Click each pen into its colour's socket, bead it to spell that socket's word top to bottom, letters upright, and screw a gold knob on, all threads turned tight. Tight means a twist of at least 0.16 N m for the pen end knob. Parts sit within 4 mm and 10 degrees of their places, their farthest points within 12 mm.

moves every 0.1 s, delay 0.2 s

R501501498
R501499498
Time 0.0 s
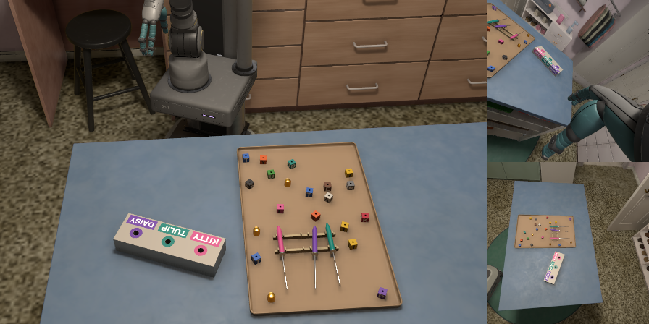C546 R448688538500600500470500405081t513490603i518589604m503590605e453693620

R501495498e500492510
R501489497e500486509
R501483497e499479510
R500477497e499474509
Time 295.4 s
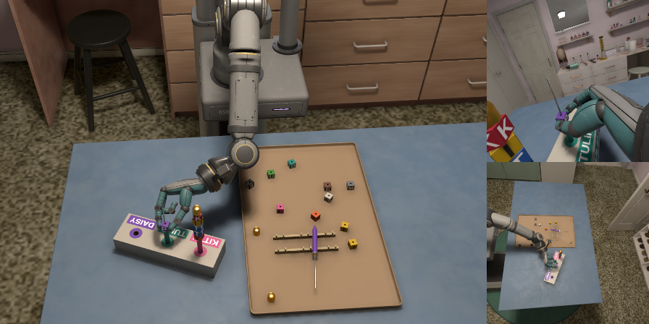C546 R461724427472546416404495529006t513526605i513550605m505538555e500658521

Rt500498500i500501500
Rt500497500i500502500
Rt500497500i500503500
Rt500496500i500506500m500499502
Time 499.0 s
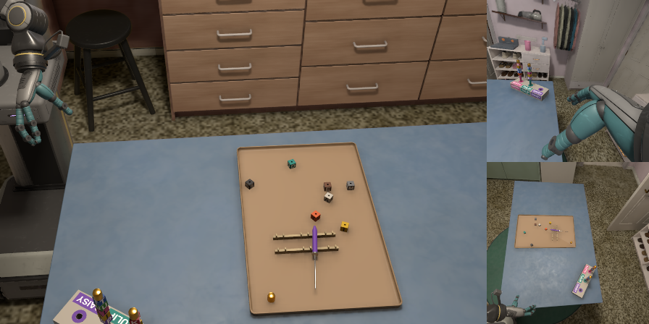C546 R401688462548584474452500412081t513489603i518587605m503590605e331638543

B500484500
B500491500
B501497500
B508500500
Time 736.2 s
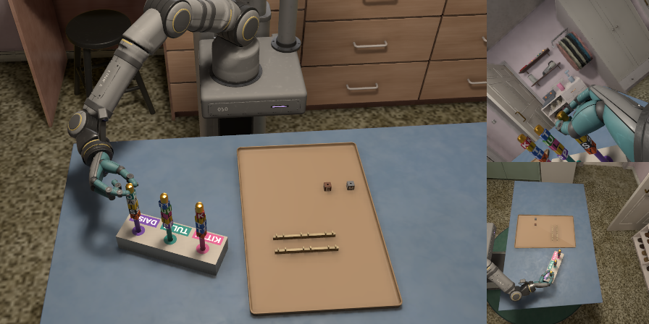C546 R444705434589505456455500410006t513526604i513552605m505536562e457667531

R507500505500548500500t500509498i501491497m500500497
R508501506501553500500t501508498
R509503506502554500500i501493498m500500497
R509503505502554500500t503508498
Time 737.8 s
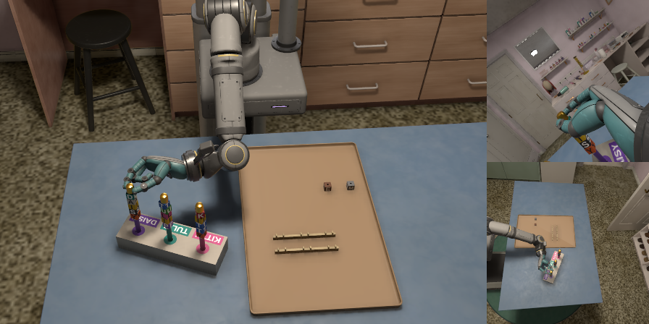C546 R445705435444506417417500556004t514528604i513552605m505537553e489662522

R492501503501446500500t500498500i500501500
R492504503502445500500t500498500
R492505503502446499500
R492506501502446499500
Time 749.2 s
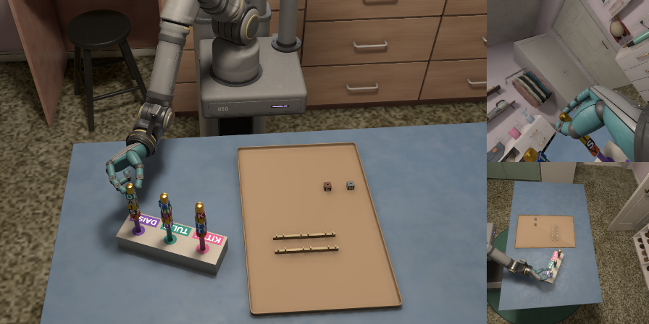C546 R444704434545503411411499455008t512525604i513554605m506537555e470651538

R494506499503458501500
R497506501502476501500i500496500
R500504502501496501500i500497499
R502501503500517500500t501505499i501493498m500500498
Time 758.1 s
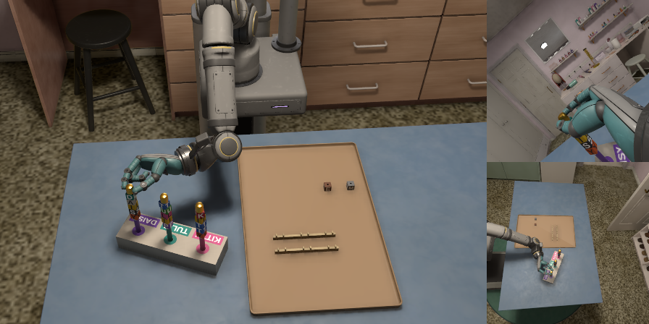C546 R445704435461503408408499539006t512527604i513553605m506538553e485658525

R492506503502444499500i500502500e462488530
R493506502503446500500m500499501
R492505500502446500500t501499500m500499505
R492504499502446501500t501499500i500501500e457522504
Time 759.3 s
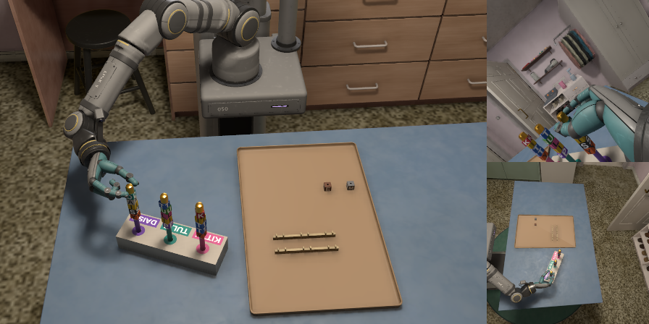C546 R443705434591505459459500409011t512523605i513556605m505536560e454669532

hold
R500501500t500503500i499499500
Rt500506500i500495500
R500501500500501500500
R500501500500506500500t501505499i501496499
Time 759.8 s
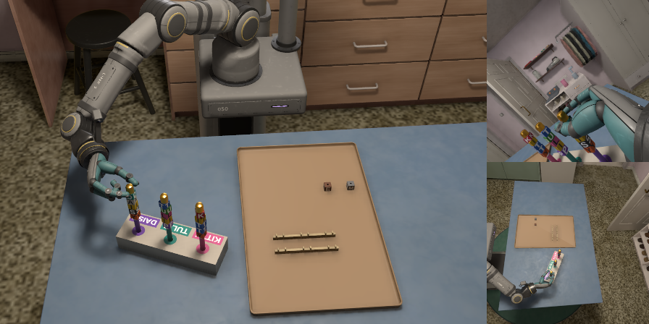C546 R443705434592505461461500408009t513524605i513555605m505536562e454671531

R501500501500512500500t500501500i500498500
R503499503499525500500i500497500
R504499504499539500500t500503499i500497499
R507500506500549500500t501508498i501494498m500500499
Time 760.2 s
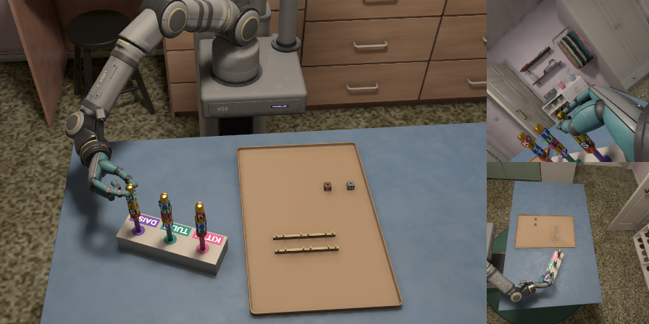C546 R443705434589505454454500411005t512527605i513553606m505536562e455669532

R508503506501553500500t502509497m500500497
R509504506502553500500t502509497
R509505505502553499500t502510497i501494498m500500497
R508504503501553499500t502511497i501491497m500500497
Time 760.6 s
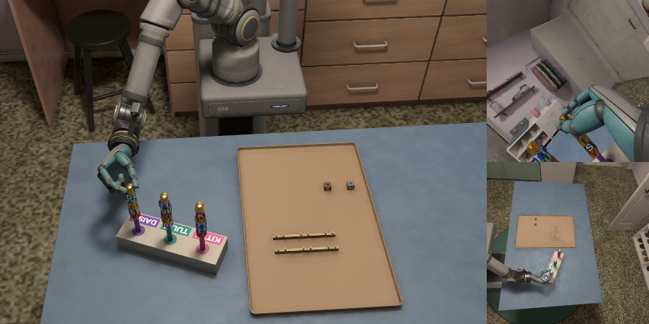C546 R444703434555503417417499445003t512528605i513551605m505536560e463654538

R508503502501556499500i502489497
R509503500501558499500m500500497
R509503500501559499500
R509504499501555499500
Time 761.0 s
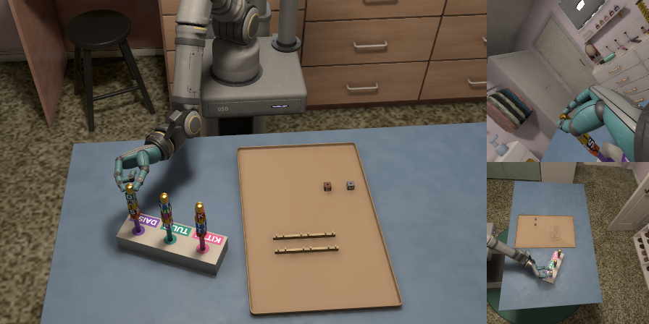C546 R444704435501503400400499499003t512529604i513551605m505537557e476650536

R508505500501545499500t503508498i501493498m500500498
R506504500501531499500t502506498i500495498m500501498
R503504501501514499500t502505499i500496499m500501499
R500503501500498500500t500503499i500497499m500500501
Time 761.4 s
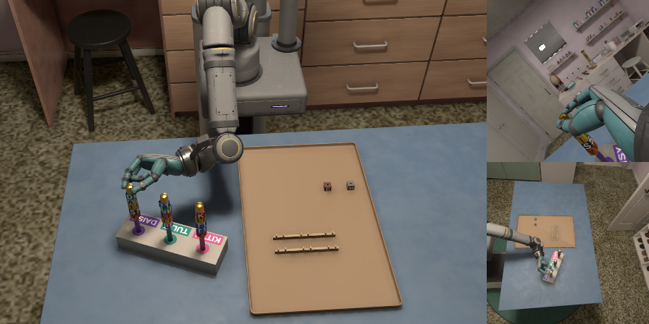C546 R445704435448505415415500552003t513528605i514552606m506537555e485658524

R497501502499479500500t499501500i500498500
R494500502499463500500t499500500i501500500m500499500
R492500503500451500500t499499500i500501500
R491502503501445500500t500498500
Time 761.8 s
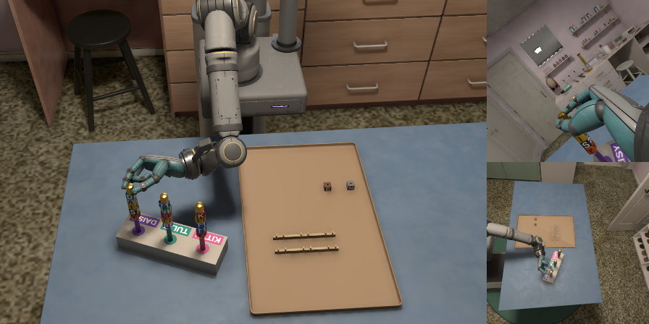C546 R445704435451505413413500549005t514528605i513553606m506537555e486660523

R492504503502443500500t500497500i500502500
R492506502502444499500t500496500i500503500
R493506502502445499500m500501503
R492505500502446500500m500500505
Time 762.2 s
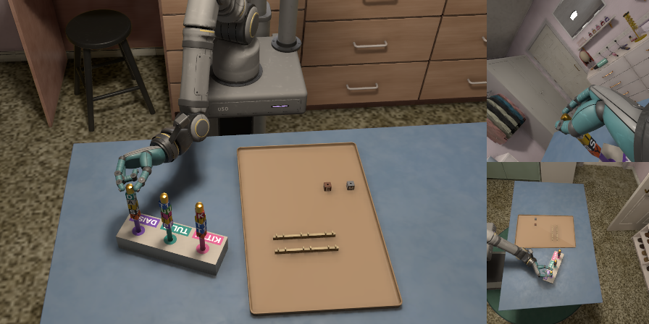C546 R444703434514503401401499486009t513525605i513555606m506536554e477649536

R492504499502446500500m500500505
R491504497502444501500m500500504
R492505497502447501500t500505500i500494500m500500504
R493506498503455501500t500505499i500494499m500500502
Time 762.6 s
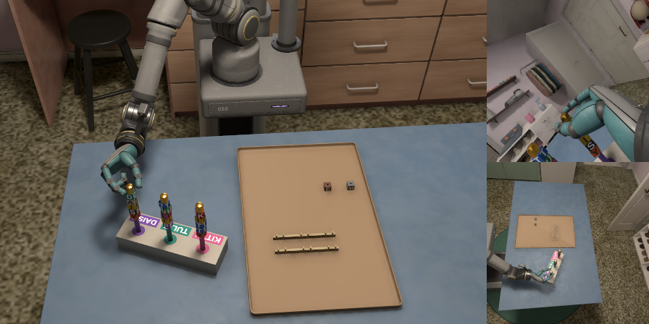C546 R444703434560503420420499440011t513523605i513557606m506536559e466653538

R496506500503470500500t500502500i500497500m500500502
R499505502502490500500t500502499i500497499
R501502503500511500500t500506498i501493498m500500499
R504500504499531500500t500510497i501489496m500500497e522458517
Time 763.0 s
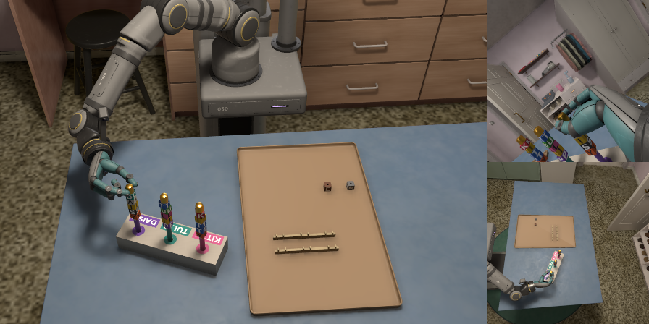C546 R443704434589505455455500411006t513526605i513552606m506536562e455667533

R506499505499545500500t500510497i501488496e534449521
R507501506500551500500t501510497m500500497e542452517
R508502506501553500500t503510497i502490497m500500497
R508503506502553500500
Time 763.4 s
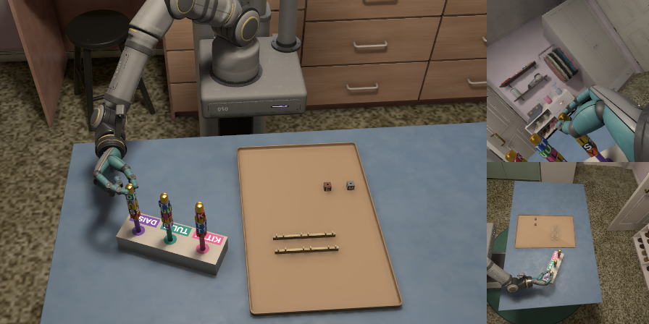C546 R444704434571503430430499429003t511527604i513550605m506536560e459659536

R508502504502553500500m500500497
R509501503501555499500
R509501501500558499500
R510502500500559499500m500500498
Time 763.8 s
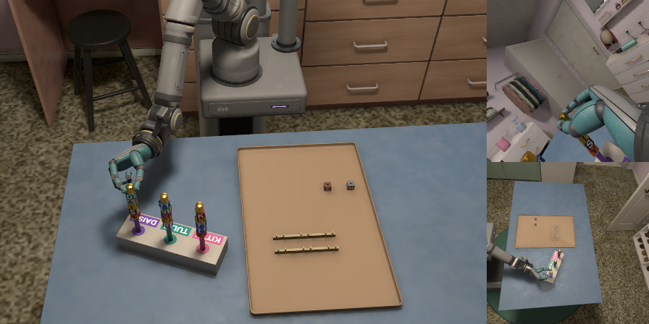C546 R444704435515504401401499485003t511528604i513551605m506537556e476649536

R510502499501558499500
R509503500501549499500
R507503500501537499500t504509498m500501498
hold
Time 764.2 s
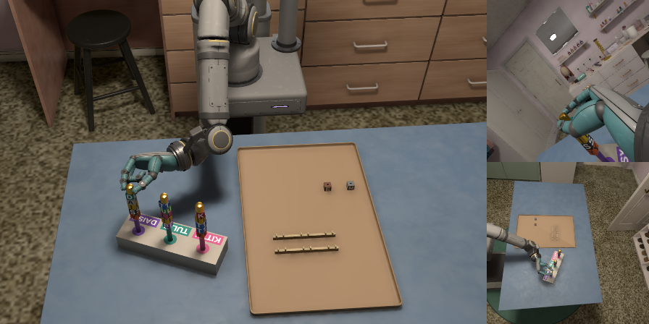C546 R445704435456504410410500544003t511528604i514551605m506537554e486657525

R502501501500504500500t503508498
R499500502500486500500t501504499i500495499m500500501
R496500502499469500500t499500500i499500500
R494500503499456500500t499499500i500501500m500499501e481462538
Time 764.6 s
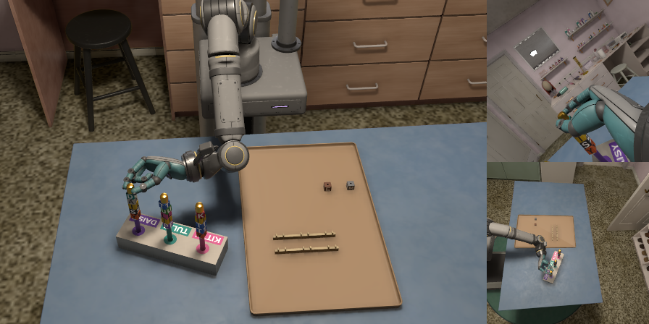C546 R445705435445506417417500555004t513528604i514551606m506538553e488661522

R492500503500446500500t499498500i500501500
R492502503501443500500t500498499i501501499
R492504502502443500500t500497500i500502500
R493506502502445500500i500503500m500500501
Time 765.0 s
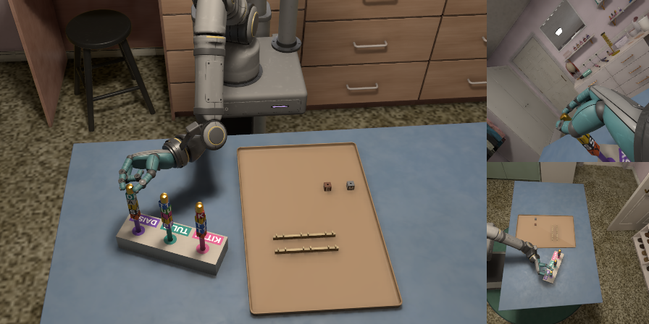C546 R444703434485503401401499515006t512526604i513553606m506537554e483653530

R493506500502446500500m500500505
R492505499502446500500
R492504497502445500500t500499500m499500505
R491504497502444500500m499500504
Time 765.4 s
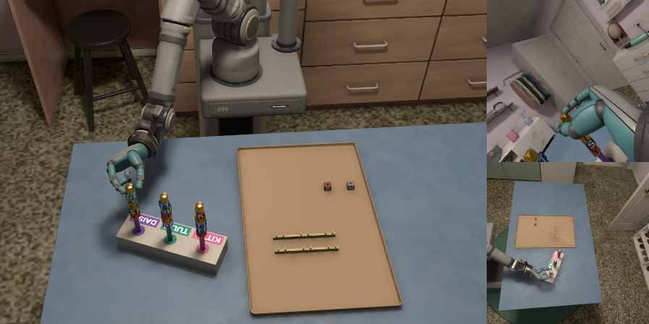C546 R445704434543503410410499457010t512524604i513556606m506536557e471650538

R492506498503451501500
R494507499503462501500m500500502
R497506500502476501500
hold
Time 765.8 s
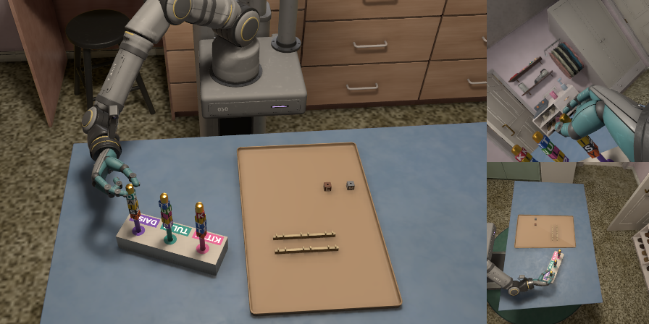C546 R444704434585504447447499415010t512523604i513556606m505536561e457662535

hold
hold
hold
hold
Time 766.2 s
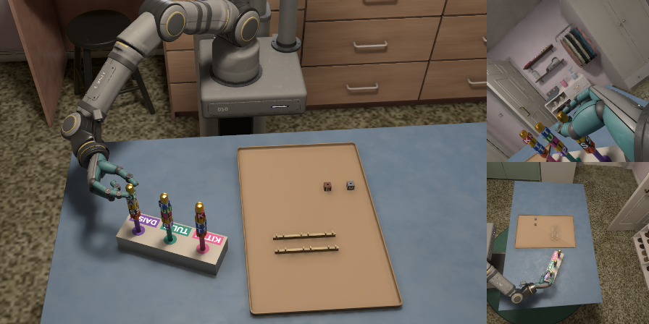C546 R443705434592505460460500408010t512523604i513556606m505536562e454671532

R500501501t501504501i500494500
R500500501500502500500
R500500502500507500500t501504500
R501500502500515500500t500504498i500495498
R503499504499530500500t500502499i500497499
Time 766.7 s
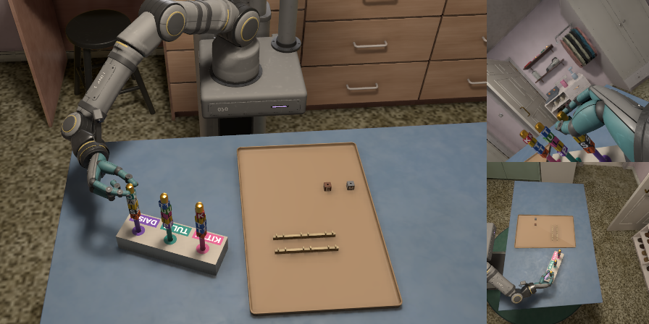C546 R443705434591505460460500408006t513526605i513553606m505536562e453671532

R505499505499542500500t500502500
R507500506500550500500t501503500i501495499e539449520
R508503506502553499500t501508498i501492498m500500498
R509505505502553499500t502512496i502489496m500500497
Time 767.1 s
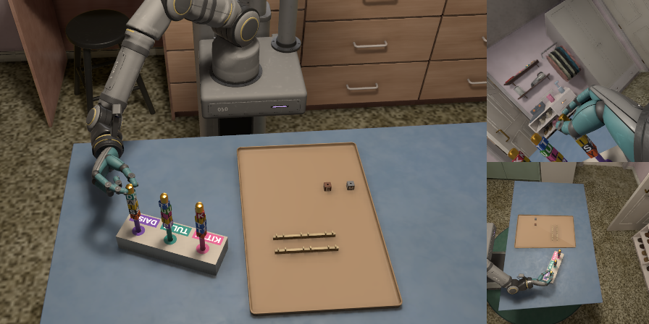C546 R443703434574503433433498426005t512526605i513551606m505536562e458661537

R508505505502553499500t502510497i502491497
R508505504502554499500t501508497i501491497m500500497
R508504502501557499500t501509497i501490496
R509504501501559499500i501489496m500500497
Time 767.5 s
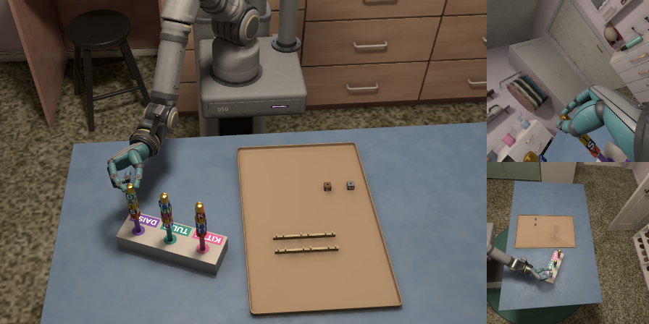C546 R444703435526503403403499474003t513528604i514551605m505536559e471650538

R509505500501558499500
R509506500502553499500t502510497m500500497
R508506500501541499500
R505505500501526499500m500500498
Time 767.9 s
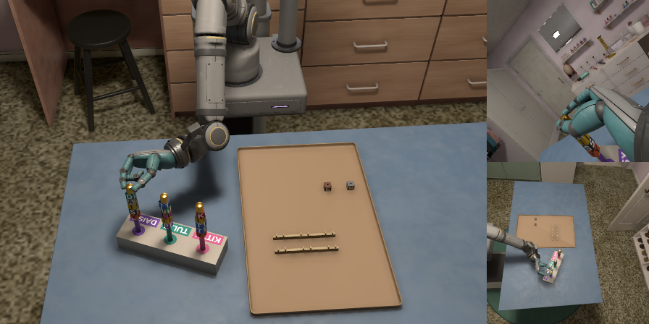C546 R444703435466503406406499534003t512528604i513550605m505537556e483653530

R502504501500509499500t500510497m500501498
R500503501500492500500t500506498i501494498m500500499
R497502502499474500500t499501500i500499500m500500501
R494502503499460500500t499499500i500501500
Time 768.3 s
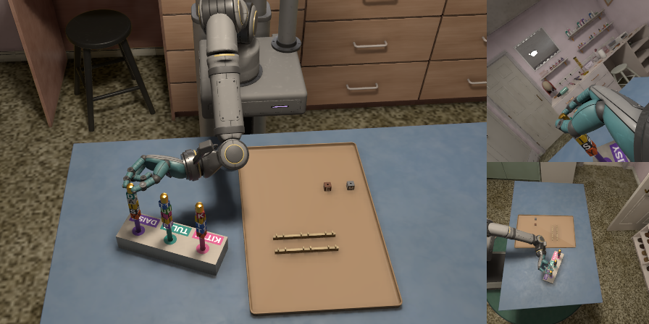C546 R445704435442505419419500558004t514527604i513550605m505537553e487662522

R492501503500449500500t499499500i500501500e478463541
R492502503501444500500t500498500i500501500
R492504502502443500500t500497500i500502500
R493505502502444499500
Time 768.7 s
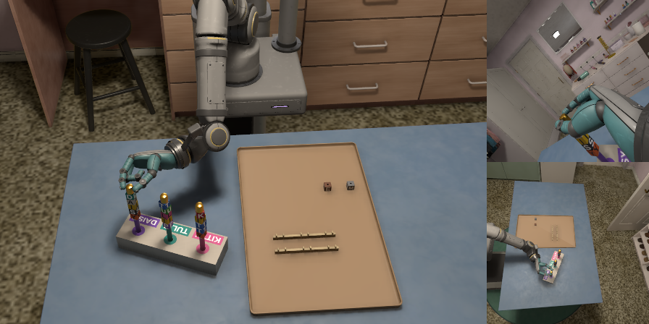C546 R444703435480503402402499520006t514526604i513552605m505537555e483653530

R492505500502446499500i500502500m500499503
R492505500502446500500t499499500m500500504
R491505498502445500500i499501500m500500503e456527499
R491504497501444501500t499501500i499499500m500500505e458541488
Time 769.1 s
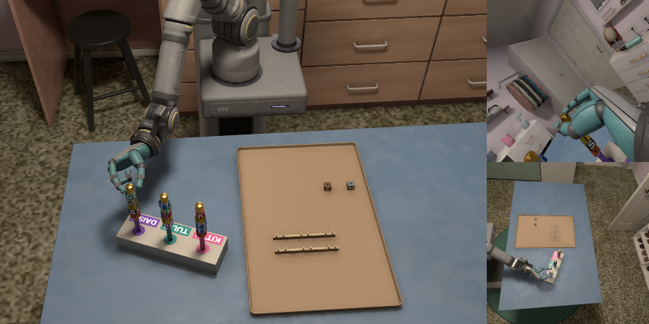C546 R444703434539504408408499461010t514523604i513555606m505536556e472650538

R493506497502449500500t499505500i500495500
R495507498503458500500t500505500
R497507500503476500500i501495499
R499504502502496501500t500507498i501493498m500500499
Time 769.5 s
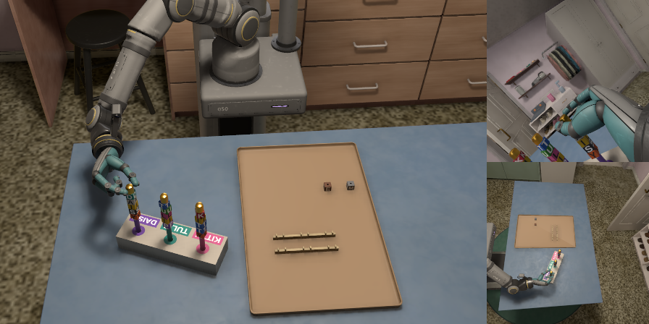C546 R444703434583504444444499417007t513525605i513553606m505536561e459661535

R501501503500517500500t501510496i502489496m500500497
R504499505499536500500t500508497i501492497
R506500506499547500500t501503499i501495498m500500497
R508500507500552500500t502505499i501495498m500500497
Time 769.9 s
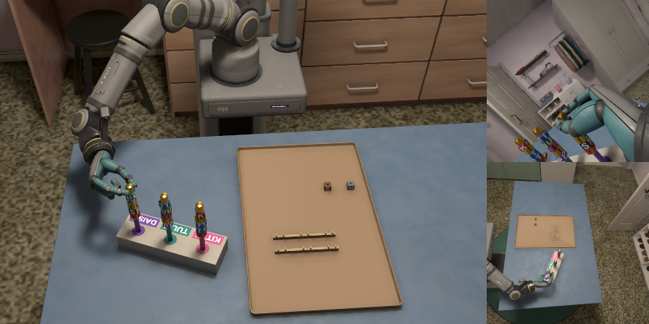C546 R443704434585505447447500415003t512528604i513550605m505536560e456666533

R509502506502553500500t504508498i501493498
R509504505502553499500i501492498m500500497
R508504504502553499500t503509497i501491497
R508503503501556500500i502490497m500500498
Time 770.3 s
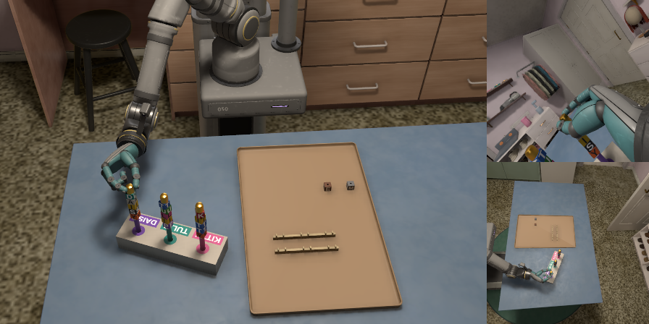C546 R444703434544504410410499456004t512527604i513551605m506536557e466652539

R509503501501559500500t502508498m500500498
R509503500501559499500m500501498
R509504500501556499500
R508504500501545498500
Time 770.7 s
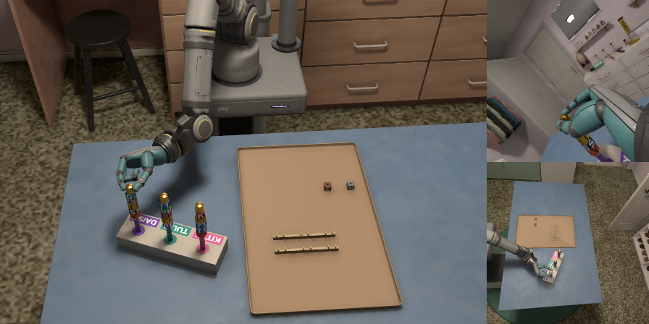C546 R444703435486504401401499514004t512528604i514550605m506537554e479650534

R507504500501533499500
R504503501500515499500
R501503501500500500500t501507498i500492497
R497502502499481500500t500503499i500497499
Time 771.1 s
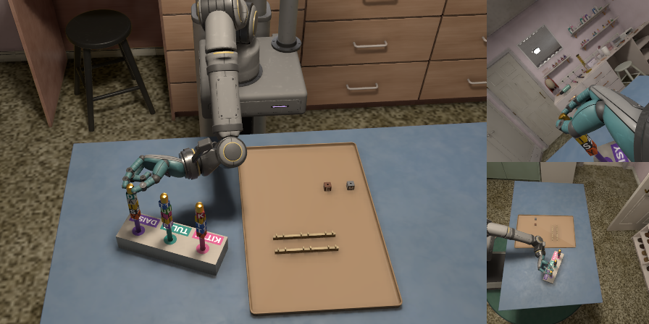C546 R445704435443505418418500557004t513527604i514550605m506537553e487660523

R495501502499465500500t499500500i500501500
R493501503499452500500t499499500
R492502503500444500500t499498500i500501500
R492504503502443500500t500497500i500502500
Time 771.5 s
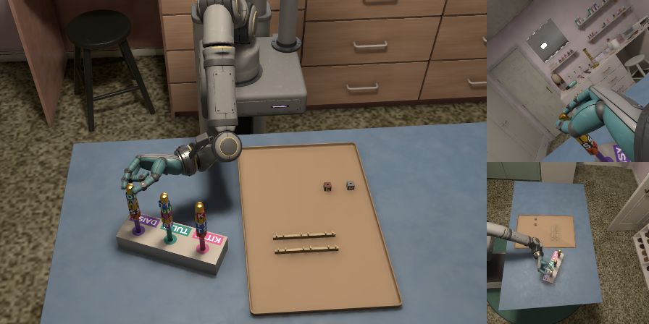C546 R445704435460504408408500540006t513527604i513552606m506537553e486658525

R492506503503444499500t500497500i500503500
R492506502503446499500m500499504
R492505501502446500500m500499506
R492505499502446500500i499501500m500499506
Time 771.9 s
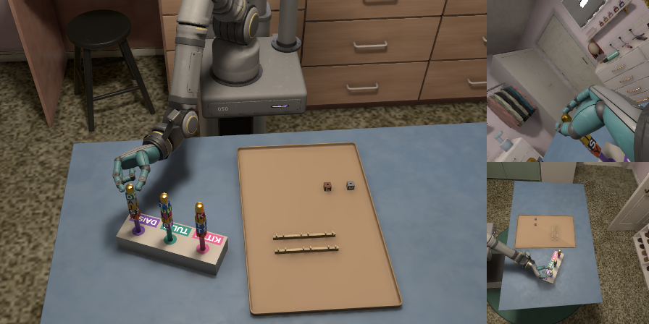C546 R444703434520503402402499480010t513524604i513555606m506537553e478649535

R491504498502444501500m500500505
R492505497502446500500
R493506498503454501500
R495507500503466500500m499500501
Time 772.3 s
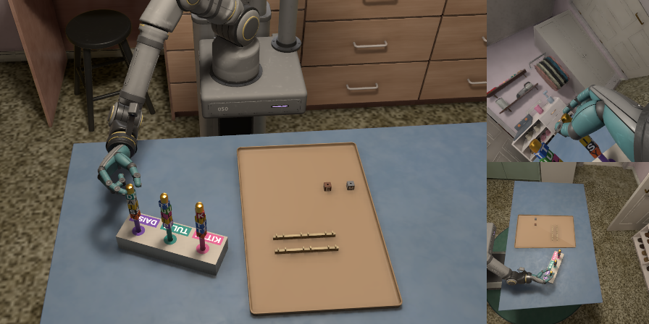C546 R444703434570503429429498430010t513523604i513556606m506536560e463655537

R497506501502480501500
R499504501501490500500m500500501
R500502500
hold
